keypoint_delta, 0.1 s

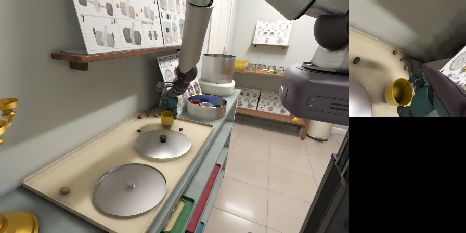R -6 341 811, 11 99 8, -58 0 82, 34, tips 15 13 124, 15 79 125, 7 45 63, -10 42 56, -22 42 51. Base. Camera 400, 2 40 92, 100 -4 0

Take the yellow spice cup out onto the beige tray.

R496515497491499512509499486t501515498i502484498m500500500r500500500l500500500 B500500500
